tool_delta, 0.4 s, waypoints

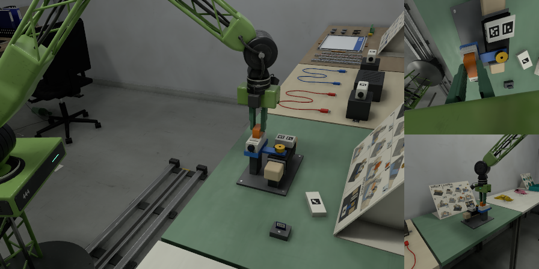R 133 503 905, 0 100 0, 90 0 -44, 21. Base. Camera 648, -3 49 87, 100 6 0

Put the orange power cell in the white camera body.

R500500512501500500479 B500500500
